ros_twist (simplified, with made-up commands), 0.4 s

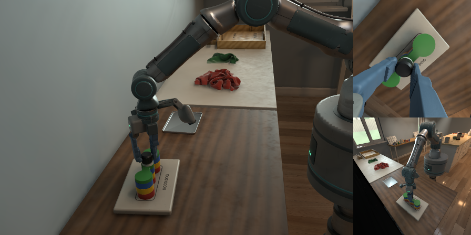R 660 264 125, 0 -1 -100, -75 -67 0, 36. Base. Camera 233 1086 725, 33 -83 -45, -94 -35 -6

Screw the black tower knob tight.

twist: {linear: {x: -0.009, y: 0.022, z: 0.000}, angular: {x: 0.00, y: 0.00, z: -1.28}}
gripper: {position: 0.025}
cmd_vel: {linear: {x: 0.000, y: 0.000}, angular: {z: 0.000}}
